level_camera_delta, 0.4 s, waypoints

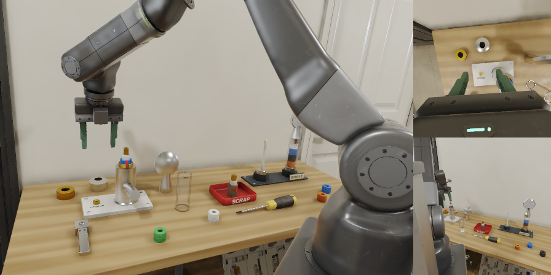R -265 245 753, -10 97 21, 91 0 43, 60. Base. Camera 415, 2 26 96, 100 -8 0

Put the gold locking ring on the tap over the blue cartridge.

R401610512475500489500 B500500500
